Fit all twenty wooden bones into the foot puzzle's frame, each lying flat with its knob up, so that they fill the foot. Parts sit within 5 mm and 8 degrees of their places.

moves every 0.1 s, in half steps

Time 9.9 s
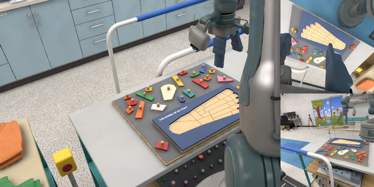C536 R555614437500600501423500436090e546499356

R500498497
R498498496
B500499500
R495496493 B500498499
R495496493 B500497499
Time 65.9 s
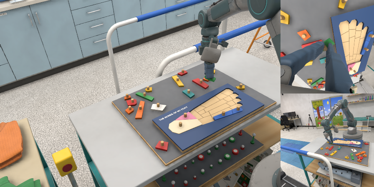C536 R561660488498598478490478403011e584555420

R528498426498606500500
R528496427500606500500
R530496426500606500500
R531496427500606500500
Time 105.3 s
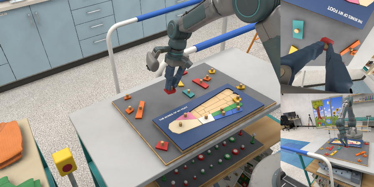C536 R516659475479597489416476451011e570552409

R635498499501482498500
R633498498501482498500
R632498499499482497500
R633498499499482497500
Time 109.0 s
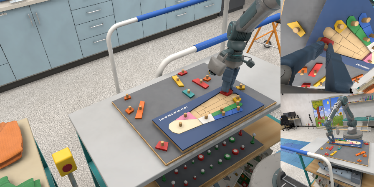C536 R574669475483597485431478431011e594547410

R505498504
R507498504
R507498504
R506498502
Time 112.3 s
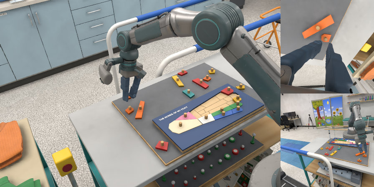C536 R466661463482597486422477442018e544568410

R487512499
R497504501
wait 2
R503498499
hold
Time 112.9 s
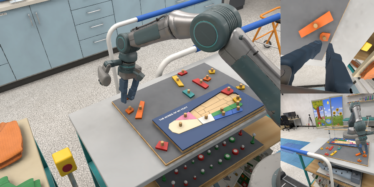C536 R465663463480597486422476442018e543569410

R504498500
R506498502
hold
hold
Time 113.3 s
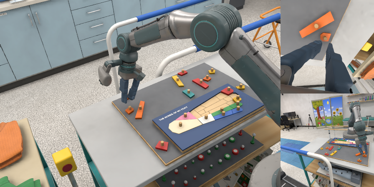C536 R465663463480597486422476442018e543569411

hold
R508508491
R514518485501500498500
R514526485
R508526491
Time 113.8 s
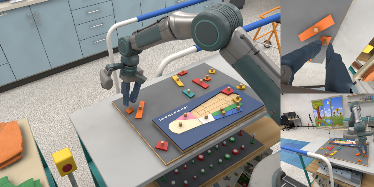C536 R467666461481597487422477442018e544568410

R505526496
R504520498
R504512498
R503506499500500500492
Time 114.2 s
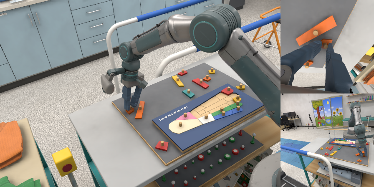C536 R467671461481597487422477442018e543569410

R503502499
hold
hold
R503496499
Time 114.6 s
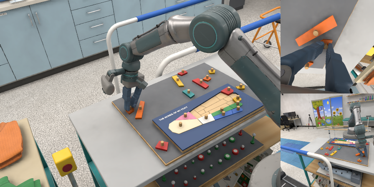C536 R467672461481597487422477442011e543570411

R503492499
R503484499
R503470499
R504460500
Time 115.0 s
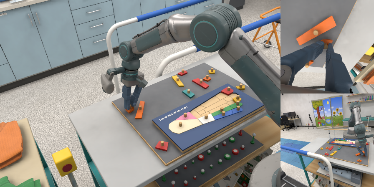C536 R467669461481597487422477442011e543569410

R516454501
R535454501500502500500
R562460504499504502500
R586470507499506502500
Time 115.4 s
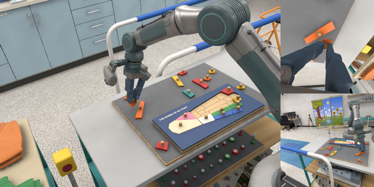C536 R473661461481597487421477443011e549563408

R610484509500508500500
R621492507500508500500
R628496507500508500500
R629496508499508497500
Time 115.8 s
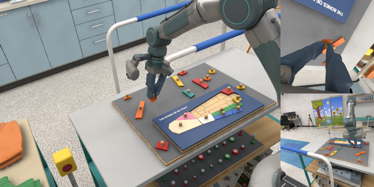C536 R493659463479597488419476447011e562553405

R630498508499508497500
R628498510499508497500
R628498508501508498500
R627498508501508498500
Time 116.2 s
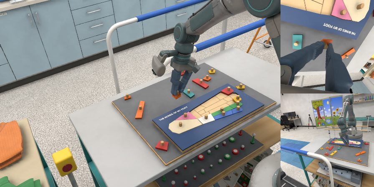C536 R521659465478597489415476453011e575546402

R626498508501510498500
R628498509499510497500
R627498508500508496500
R626498508500508496500
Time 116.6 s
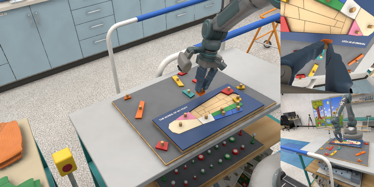C536 R547659467478597490412476458011e586542400

R625498510501508498500
R624498510501508498500
R610498507501508498500
R589498505
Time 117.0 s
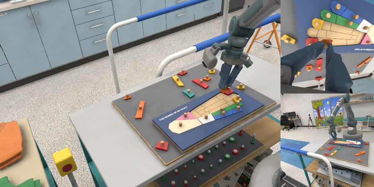C536 R571659469477597492410476463011e595541398

R560504503499504496500
R537510503
R516516501
R506518500
